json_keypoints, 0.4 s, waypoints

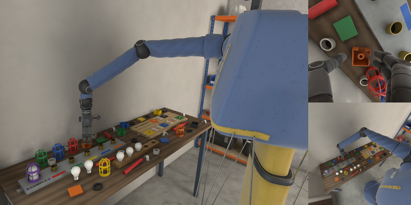R 919 -133 58, 0 0 -100, -42 91 0, 76, tips 0 -50 176, 15 49 178, -15 49 178. Base. Camera 239 964 744, 21 -92 -32, -97 -23 5
{"arm": {"points": [919.7, -133.2, 177.6, 939.4, -176.8, 57.6, 899.0, -90.0, 57.7], "thumb": [0.0, -49.7, 176.3], "index": [15.2, 48.5, 177.6], "middle": [-15.2, 48.5, 177.6]}, "base": [0.0, 0.0, 0.000]}

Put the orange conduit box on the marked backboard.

{"arm": {"points": [919.8, -133.2, 159.5, 940.0, -176.9, 39.6, 899.5, -89.5, 39.5], "thumb": [0.0, -50.0, 176.4], "index": [15.2, 48.9, 177.6], "middle": [-15.2, 48.9, 177.6]}, "base": [0.1, -0.2, 0.000]}
